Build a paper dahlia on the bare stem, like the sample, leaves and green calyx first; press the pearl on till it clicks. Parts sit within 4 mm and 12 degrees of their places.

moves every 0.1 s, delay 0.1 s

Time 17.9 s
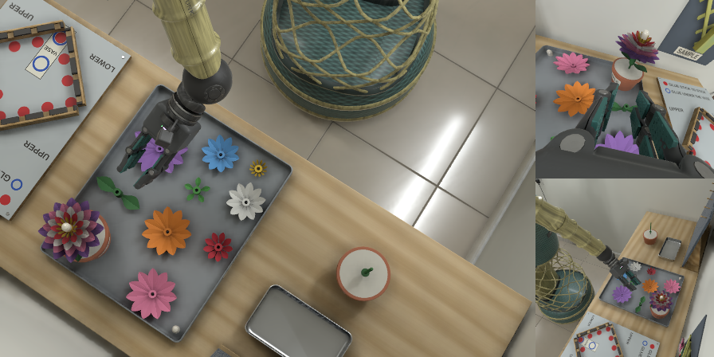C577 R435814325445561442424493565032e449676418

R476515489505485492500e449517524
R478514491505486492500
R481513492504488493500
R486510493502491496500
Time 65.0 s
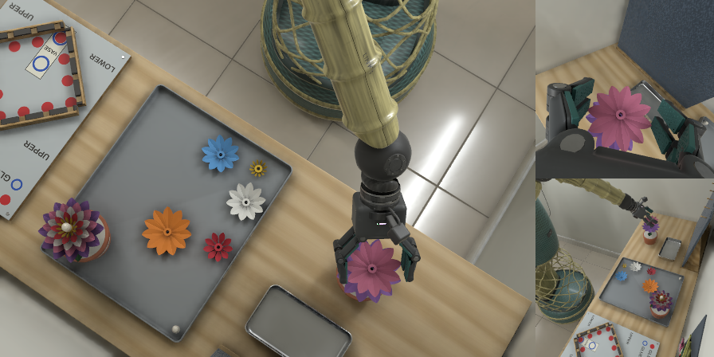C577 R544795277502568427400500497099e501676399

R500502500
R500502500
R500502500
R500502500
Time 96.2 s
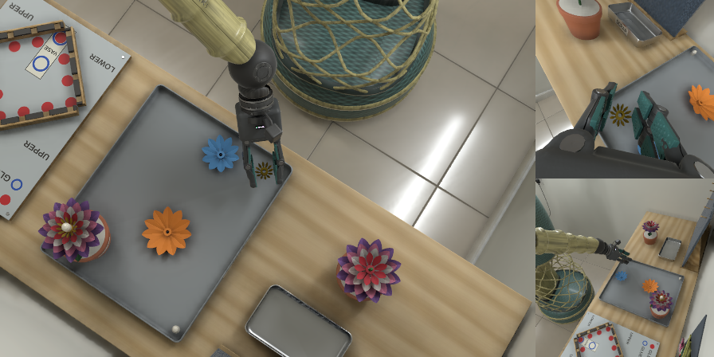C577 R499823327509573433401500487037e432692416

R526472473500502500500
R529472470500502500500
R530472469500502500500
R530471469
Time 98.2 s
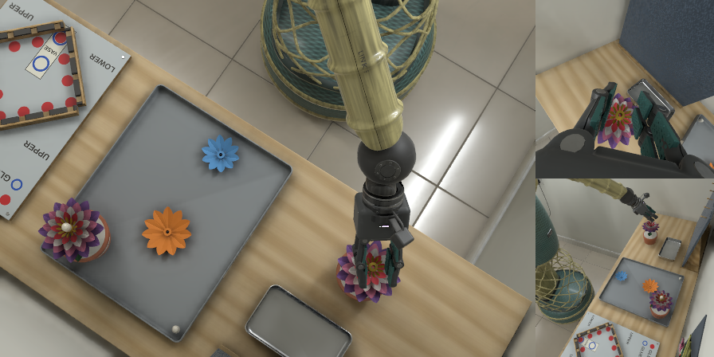C577 R544791277502574432400500497037e507673401

R500507500e496504496
Re495502498
hold
hold
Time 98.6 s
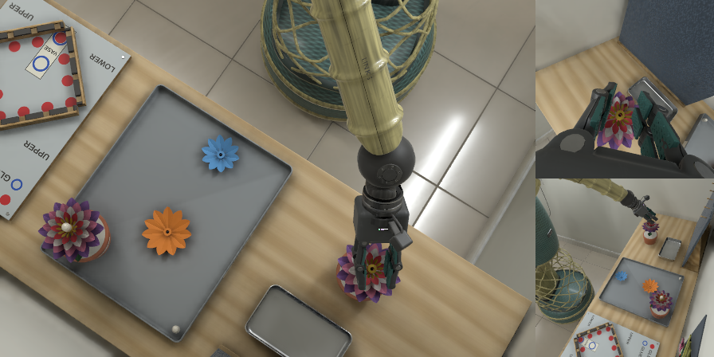C577 R544793277502574432400500497037e506674400

hold
hold
hold
R500501500
hold
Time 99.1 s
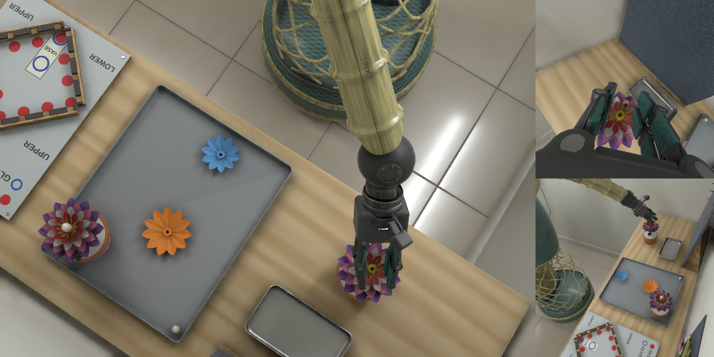C577 R544793277502574432400500497037e506674400

R500502500
R501502501
R501503501
hold
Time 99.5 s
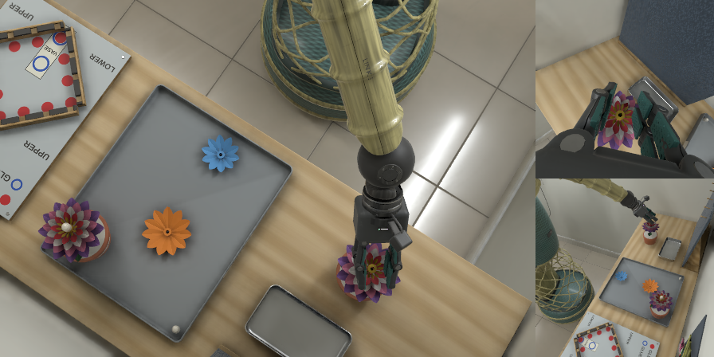C577 R545794277502574432400500497037e507674400

hold
hold
R500502500e494503497
R500505500e489505495
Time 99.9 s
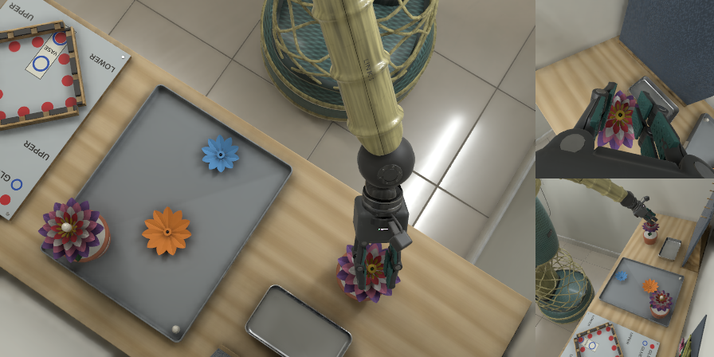C577 R545795277502574432400500497037e506675399

R500506500e487506494
R500505500e488506495
Re492504497
R500501500500500500508
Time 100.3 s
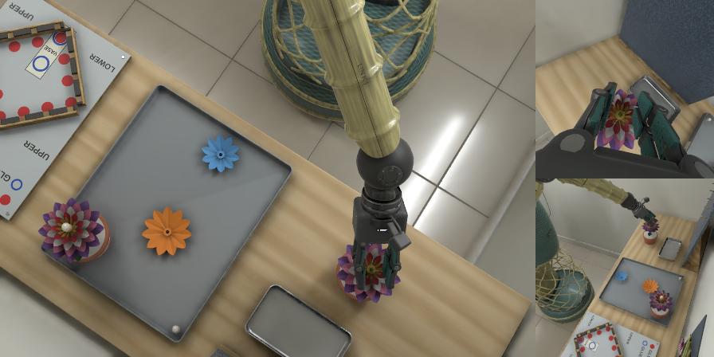C577 R544797277502574432400500497037e501677397

hold
hold
hold
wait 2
R500494505
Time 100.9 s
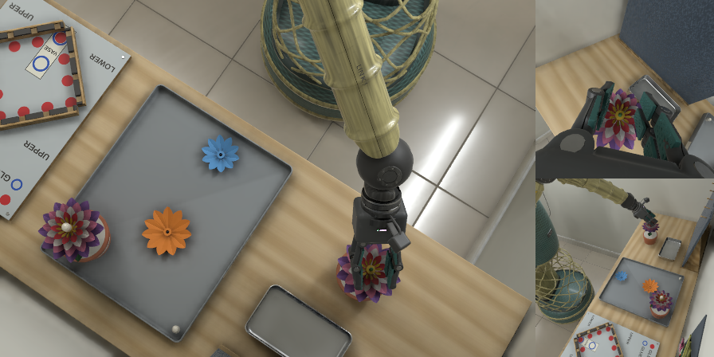C577 R544797277502574432400500497045e501677397

R499489510
R497486511499500500500
R493489510
R487493506499499499500
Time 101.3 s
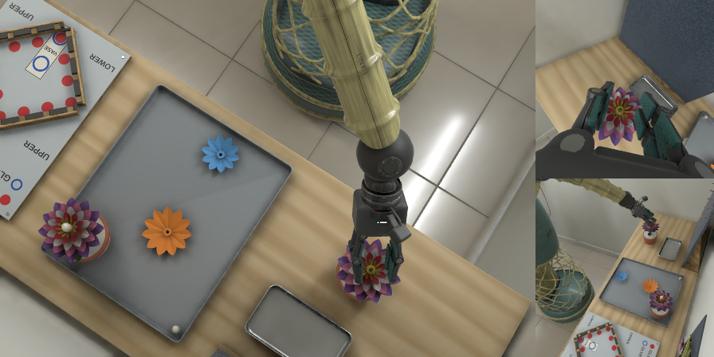C577 R544793280502573432400500497045e501673402

R481498503499499499500
R475503498498498500500e476503500
R470507494497498500500e465509496
R464512491497498499500e454516492
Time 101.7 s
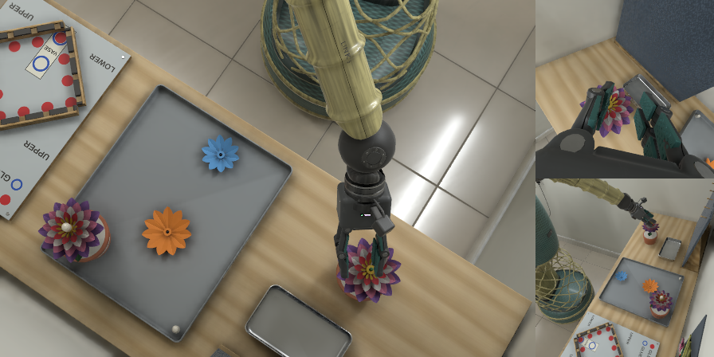C577 R535792281504571430400500495045e491674402

R459514488496498499500
R456517486495497500500
R455519484495497500474
R455520484495497499500
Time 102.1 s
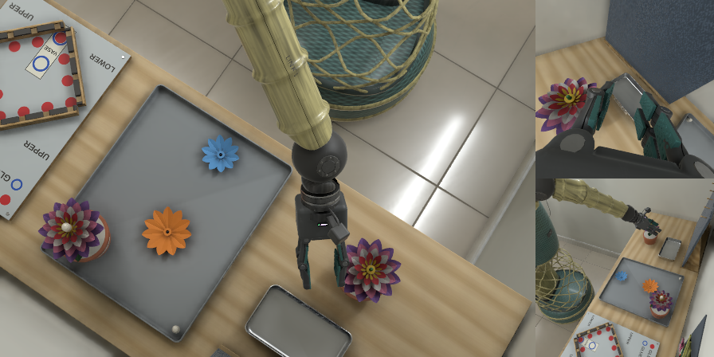C577 R517799276507567426400500491045e467685399

R455519484495497499500
R455519484495498499500
R455519484495498499500
R455519483495497499500
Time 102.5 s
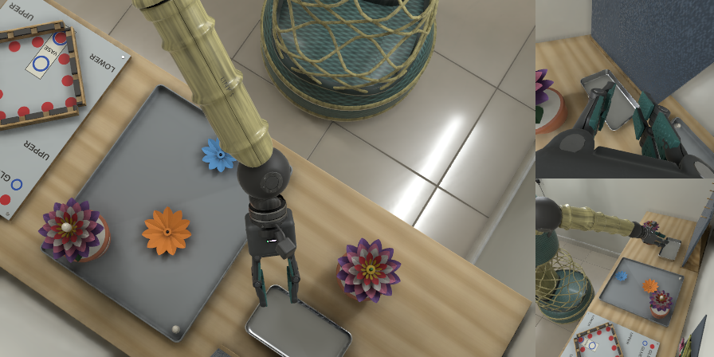C577 R498808269510562422401501488021e444701398

R455519484495497499500
R455520484495497500500e454549507
R455520484495497500500e452557510
R454520484495497499500e453561513
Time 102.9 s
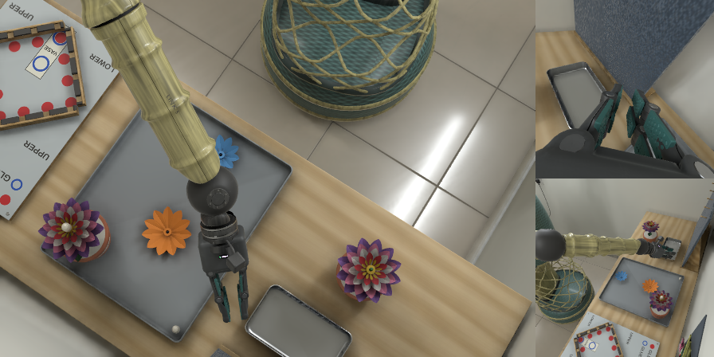C577 R478817262514557419401500483019e426721401

R455519485495498499500e460559513
R459517486495498499500e469552512
R465515487496498500500e478544509
R474511490
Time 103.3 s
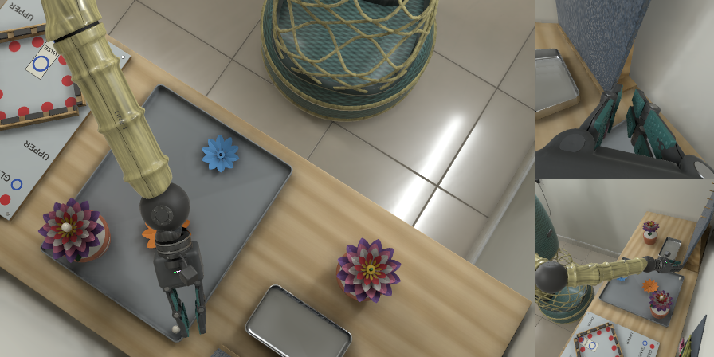C577 R460825256518552416402500479019e413742405

R484507493
R493503497499500500500
hold
hold
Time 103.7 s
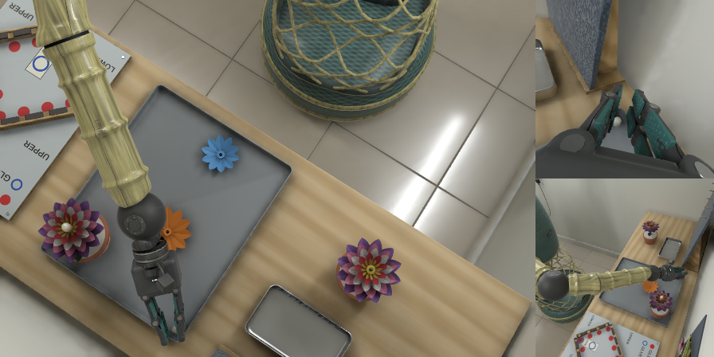C577 R454828254518550416402500479019e412746405

hold
hold
hold
R501499500
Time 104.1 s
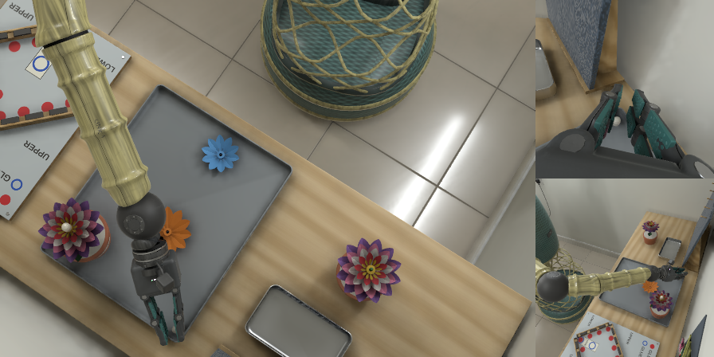C577 R454828254518550415402500479019e412746405

R502499499
hold
hold
hold
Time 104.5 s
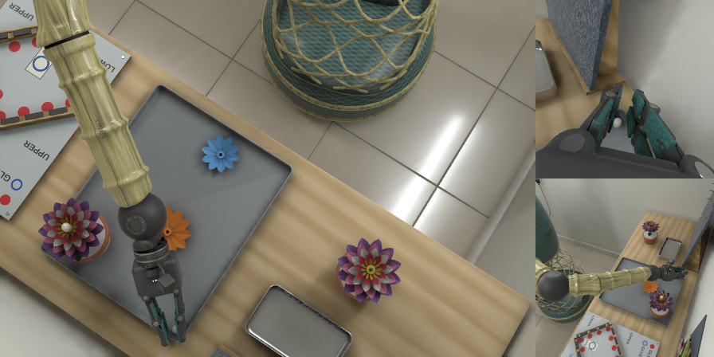C577 R454828253518550415402500479019e412746405

R500504501
R500508502500501500500
R500509502
R500507501
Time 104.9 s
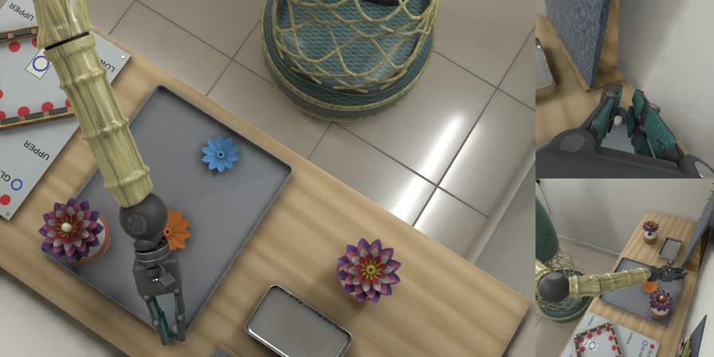C577 R454831254518550415402500480019e411749405

R500504500
hold
R501500500
hold
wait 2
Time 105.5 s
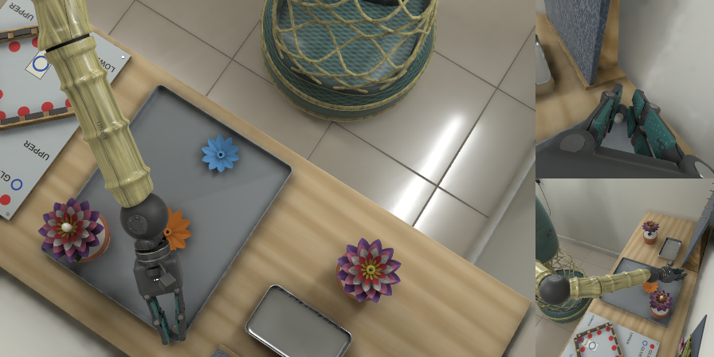C577 R454832254518550415402500480019e411750405

hold
R500500500
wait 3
R500500500
R500502500
R500503501e497509501
R500504501
R500504500
